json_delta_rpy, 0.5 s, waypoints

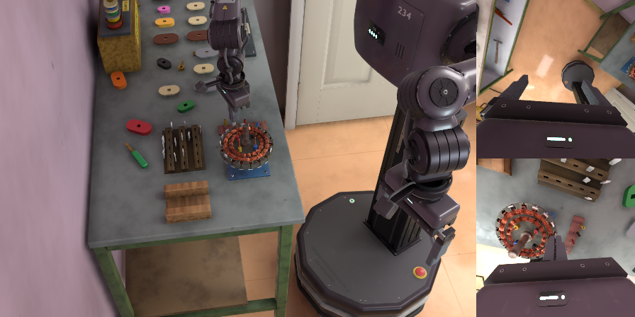R 391 -265 128, 0 0 -100, -8 -100 0, 1. L 460 407 468, 0 0 -100, 0 -100 0, 110. Base. Camera 952 705 1269, -33 -56 -76, -85 53 -3

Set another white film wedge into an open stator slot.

{"right": {"position": {"x": 0.0, "y": 0.1, "z": -5.9}, "rotation": {"roll": 0.3, "pitch": -0.1, "yaw": 0.9}, "grip": 0.00}, "left": {"position": {"x": -0.1, "y": 0.1, "z": 0.1}}, "base": {"forward": -0.1, "left": -0.1, "turn_left": 0.0}}
